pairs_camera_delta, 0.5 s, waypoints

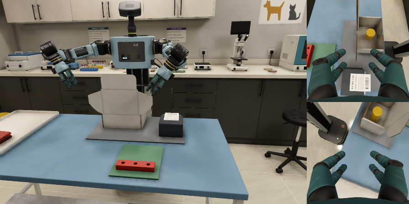R -470 -105 1164, 44 83 34, 28 23 -93, 56, tips 19 -36 131, 19 36 131, -19 36 131, -19 -36 131. L -6 -67 1018, -58 75 33, 9 -34 94, 55, tips 19 36 131, 19 -35 131, -19 -36 131, -19 36 131. Base. Camera 514, -2 -94 -33

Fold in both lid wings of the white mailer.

R: position x=+107 y=+18 z=-78 rotation rx=+4.2 ry=+18.2 rz=-1.6 grip=-1 index index_x=+0 index_y=+0 index_z=+0 middle middle_x=+0 middle_y=+0 middle_z=+0 ring ring_x=+0 ring_y=+0 ring_z=+0 | L: position x=+0 y=+4 z=-4 rotation rx=-0.5 ry=+1.9 rz=-1.1 grip=+1 thumb thumb_x=+0 thumb_y=+0 thumb_z=+0 index index_x=+0 index_y=+0 index_z=+0 middle middle_x=+0 middle_y=+0 middle_z=+0 ring ring_x=+0 ring_y=+1 ring_z=+0 | base forward=+0 left=+0 turn_left=+0.0
